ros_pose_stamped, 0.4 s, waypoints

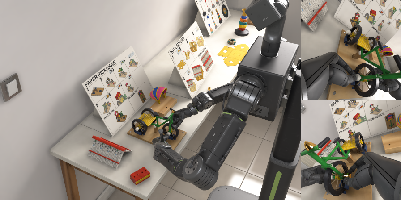R 401 72 834, -6 91 -41, 98 -3 -21, 4, tips 13 27 104, 13 51 105, 6 38 54, -8 35 48, -18 35 44. L 401 147 834, -12 -97 -22, -84 -1 54, 0, tips 12 -35 104, 14 -44 106, 6 -37 57, -8 -35 51, -18 -34 46. Base. Camera -133 1268 1984, 39 -70 -60, -88 -48 0
right_pose: {position: {x: 0.4007, y: 0.0722, z: 0.8342}, orientation: {x: -0.639, y: -0.544, z: -0.323, w: 0.438}}
right_gripper: {position: 0.0040}
right_thumb: {thumb_x: 0.0128, thumb_y: 0.0275, thumb_z: 0.1044}
right_index: {index_x: 0.0131, index_y: 0.0506, index_z: 0.1051}
right_middle: {middle_x: 0.0055, middle_y: 0.0377, middle_z: 0.0541}
right_ring: {ring_x: -0.0080, ring_y: 0.0351, ring_z: 0.0484}
right_little: {little_x: -0.0183, little_y: 0.0347, little_z: 0.0435}
left_pose: {position: {x: 0.4015, y: 0.1474, z: 0.8336}, orientation: {x: 0.662, y: -0.413, z: 0.261, w: 0.569}}
left_gripper: {position: 0.0000}
left_thumb: {thumb_x: 0.0122, thumb_y: -0.0346, thumb_z: 0.1038}
left_index: {index_x: 0.0139, index_y: -0.0439, index_z: 0.1056}
left_middle: {middle_x: 0.0056, middle_y: -0.0370, middle_z: 0.0572}
left_ring: {ring_x: -0.0084, ring_y: -0.0349, ring_z: 0.0508}
left_little: {little_x: -0.0181, little_y: -0.0341, little_z: 0.0460}
base: {forward: 0.0000, left: 0.0000, turn_left: 0.000}

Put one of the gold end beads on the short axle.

right_pose: {position: {x: 0.4013, y: 0.0814, z: 0.8326}, orientation: {x: -0.639, y: -0.544, z: -0.324, w: 0.437}}
right_gripper: {position: 0.0000}
right_thumb: {thumb_x: 0.0138, thumb_y: 0.0348, thumb_z: 0.1023}
right_index: {index_x: 0.0141, index_y: 0.0432, index_z: 0.1029}
right_middle: {middle_x: 0.0055, middle_y: 0.0377, middle_z: 0.0542}
right_ring: {ring_x: -0.0081, ring_y: 0.0352, ring_z: 0.0484}
right_little: {little_x: -0.0182, little_y: 0.0347, little_z: 0.0434}
left_pose: {position: {x: 0.4013, y: 0.1467, z: 0.8336}, orientation: {x: 0.662, y: -0.413, z: 0.260, w: 0.568}}
left_gripper: {position: 0.0001}
left_thumb: {thumb_x: 0.0131, thumb_y: -0.0426, thumb_z: 0.1018}
left_index: {index_x: 0.0148, index_y: -0.0379, index_z: 0.1026}
left_middle: {middle_x: 0.0056, middle_y: -0.0370, middle_z: 0.0562}
left_ring: {ring_x: -0.0084, ring_y: -0.0349, ring_z: 0.0498}
left_little: {little_x: -0.0181, little_y: -0.0341, little_z: 0.0450}
base: {forward: 0.0000, left: 0.0001, turn_left: 0.000}
